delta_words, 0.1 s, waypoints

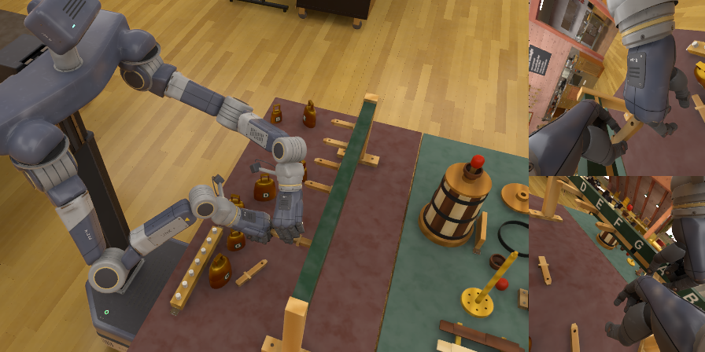R -7 1066 717, 16 99 1, 99 -16 4, 18, tips 15 24 125, 15 70 126, 6 43 74, -10 40 66, -21 39 60. L 76 999 673, 31 94 -13, 36 1 93, 5, tips 16 -32 124, 16 -60 126, 7 -44 65, -10 -42 59, -21 -41 53. Base. Camera 1256, 0 75 66, 100 0 0

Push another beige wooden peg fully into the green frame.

R right 8 down 1 near 7 tipaway 0 open 1t500500500i500500500m500502502r500500500l500500500 L right 2 down 1 near 1 close 5t500491498i502509498m500500499r500499498l500499499 B500500500
